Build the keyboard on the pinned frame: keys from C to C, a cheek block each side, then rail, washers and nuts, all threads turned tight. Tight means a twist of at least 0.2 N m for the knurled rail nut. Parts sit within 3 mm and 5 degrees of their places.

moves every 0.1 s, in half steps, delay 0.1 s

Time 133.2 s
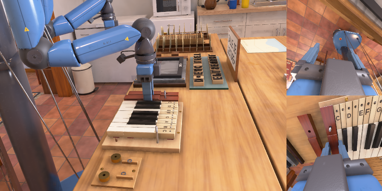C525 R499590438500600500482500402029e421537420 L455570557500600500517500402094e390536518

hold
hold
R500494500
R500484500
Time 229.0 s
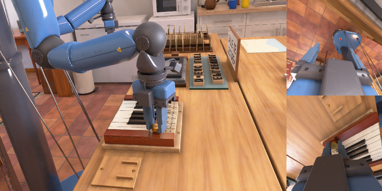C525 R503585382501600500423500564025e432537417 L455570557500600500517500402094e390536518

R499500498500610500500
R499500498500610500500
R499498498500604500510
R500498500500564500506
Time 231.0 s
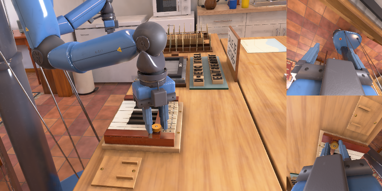C525 R503585381500600501408500460031e432537417 L455570557500600500517500402094e390536518

R500500500500390500500
R500498500500390500500
R500498500500390500500
R500500500500390500500
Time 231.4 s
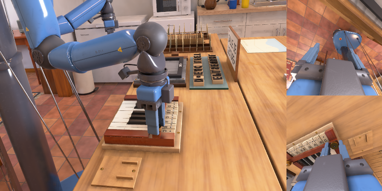C525 R503585381500600501468501405031e432537417 L455570557500600500517500402094e390536518

R500500500498390501500
R500500500500390500500
R498500501500390500500
R499500498500390500500
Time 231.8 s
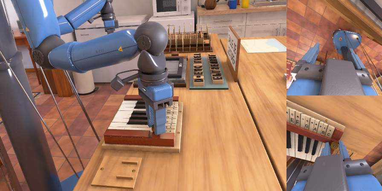C525 R503585381499600500549500413031e432537417 L455570557500600500517500402094e390536518

R500500500500390500500
R500498500500390500500
R500498500500390500500
R500500500500390500500
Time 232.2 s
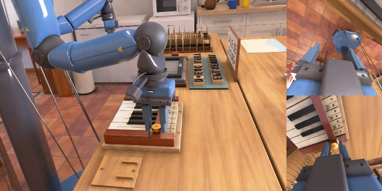C525 R503585381500600500597500477031e432537417 L455570557500600500517500402094e390536518

R500500500500390500500
R500500500500390500500
R500500500500398500500
R500500500500436500500
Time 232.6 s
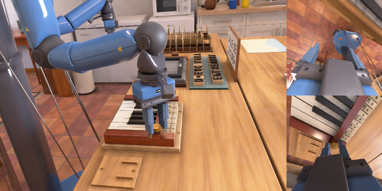C525 R503585381500600499582500557031e432537417 L455570557500600500517500402094e390536518

hold
hold
R498498501502500499488
R498500501
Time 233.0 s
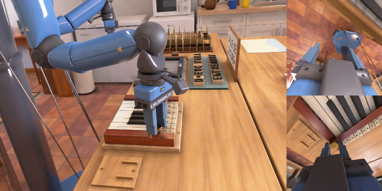C525 R503585381500600499563500577031e432537417 L455570557500600500517500402094e390536518

hold
hold
hold
hold
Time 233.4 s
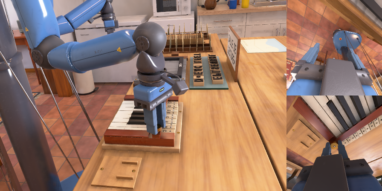C525 R503585381500600500563500578025e432537417 L455570557500600500517500402094e390536518

hold
hold
R500500500498546501500
R500500500498594501500
R500500500500610500500
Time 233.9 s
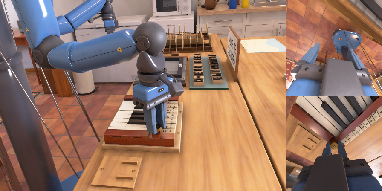C525 R503585381500600499580500560024e432537417 L455570557500600500517500402094e390536518

R500500500500610500500
R500500500500610500500
R499500498500610500500
R499500498500610500500
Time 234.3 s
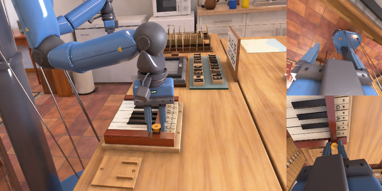C525 R503585381500600500598500482024e432537417 L455570557500600500517500402094e390536518

R500500500500610500500
R500500500500610500500
R500500500500610500500
R500500500500610500500
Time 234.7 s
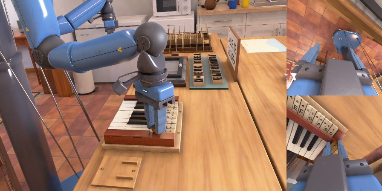C525 R503585381500600500553500415024e432537417 L455570557500600500517500402094e390536518

R500500500500610500500
R500500500500610500500
R500500500500610500500
R500500500500610500500
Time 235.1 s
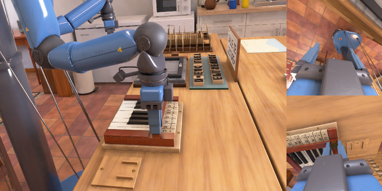C525 R503585382500600500472500404024e432537417 L455570557500600500517500402094e390536518

R500500500500610500500
R500500500500610500500
R500500500500612500500
R500498500500612500500
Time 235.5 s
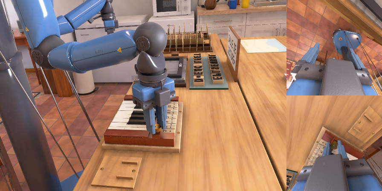C525 R503585382500600501410500456024e432537417 L455570557500600500517500402094e390536518

R499498498500610500500
R499498498500610500500
R499498498500610500500
R500498500500610500500
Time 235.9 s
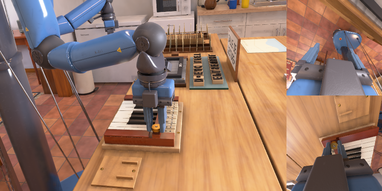C525 R503585382500600501407500537024e432537417 L455570557500600500517500402094e390536518

R500498500500610500500
R499498498500610500500
R499498498500610500500
R499498498500610500500
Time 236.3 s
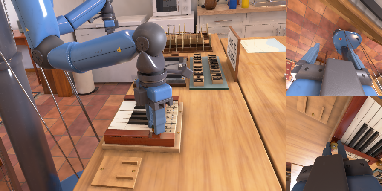C525 R503585382501600500465500594024e432537417 L455570557500600500517500402094e390536518

R500498500500604500510
R500498500500564500508
R500498500500522500500
hold
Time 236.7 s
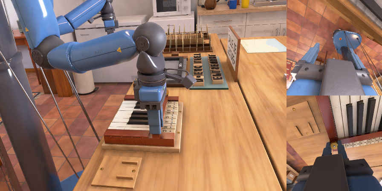C525 R503585381501600500524500597024e432537417 L455570557500600500517500402094e390536518

hold
hold
R500500500500492500500
R498500501500454500500
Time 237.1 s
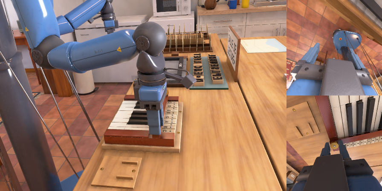C525 R503585381501600500523500597032e432537417 L455570557500600500517500402094e390536518

R498500501500412500500
R500500500500394500500
R500500500500390500500
R500500500500390500500
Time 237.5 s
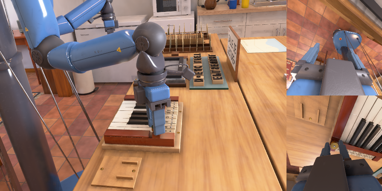C525 R503585381501600500460500592032e432537417 L455570557500600500517500402094e390536518

R500500500501390502500
R500498500501390502500
R500498500500390500500
R500500500500390500500
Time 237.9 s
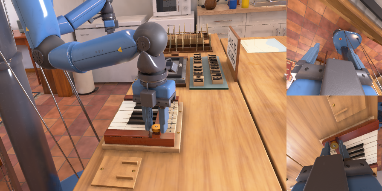C525 R503585382500600501405500532032e432537417 L455570557500600500517500402094e390536518

R498500501500390500500
R500500500502390499500
R500500500502390499500
R499500498500390500500
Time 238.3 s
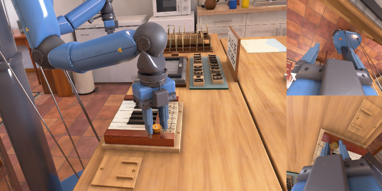C525 R503585382500600501413500452032e432537417 L455570557500600500517500402094e390536518

R499500498498390501500
R500500500500390500500
R500498500500390500500
R500498500500390500500
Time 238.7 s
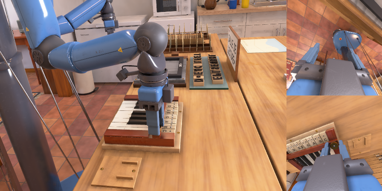C525 R503585381499600500477500403032e432537417 L455570557500600500517500402094e390536518

R500500500500390500500
R500500500500390500500
R500500500500390500500
R500500500500390500500
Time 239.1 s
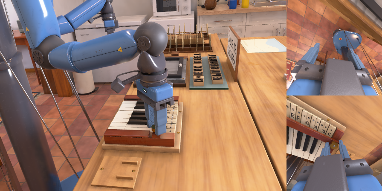C525 R503585381499600500557500418032e432537417 L455570557500600500517500402094e390536518

R498500501500390500500
R498500501500390500500
R500498500500390500500
R500498500500390500500
